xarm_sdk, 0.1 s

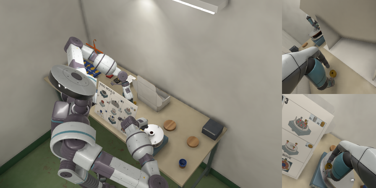R 403 127 936, 0 2 -100, 77 64 1, 10, tips 19 36 154, 25 79 155, 9 55 88. L 316 477 845, 0 0 -100, -42 91 0, 25, tips 21 -26 153, 22 -89 155, 9 -54 93. Base. Camera 388 -939 2440, 2 69 -72, 100 -7 -4
right.set_servo_cartesian([402.7, 126.6, 935.8, 179.2, -0.6, 129.8])
right.set_gripper_position(74)
right.move_thumb(19.3, 35.8, 153.6)
right.move_index(24.8, 78.6, 155.0)
right.move_middle(9.0, 54.7, 87.5)
left.set_servo_cartesian([315.6, 476.5, 845.1, 179.9, -0.1, -155.0])
left.set_gripper_position(179)
left.move_thumb(21.1, -26.4, 153.2)
left.move_index(22.1, -89.5, 155.0)
left.move_middle(8.9, -54.3, 93.2)
base.move(0.0, 0.0, 0.0)

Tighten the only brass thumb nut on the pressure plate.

right.set_servo_cartesian([402.0, 126.2, 935.6, 179.3, -0.6, 129.7])
right.set_gripper_position(0)
right.move_thumb(23.3, 34.8, 152.6)
right.move_index(22.7, 80.6, 155.0)
right.move_middle(9.0, 54.6, 86.8)
left.set_servo_cartesian([315.5, 476.4, 845.2, 179.9, -0.1, -155.0])
left.set_gripper_position(180)
left.move_thumb(21.2, -26.7, 153.2)
left.move_index(22.0, -89.6, 154.9)
left.move_middle(8.8, -53.8, 93.1)
base.move(-0.2, 0.0, 0.0)
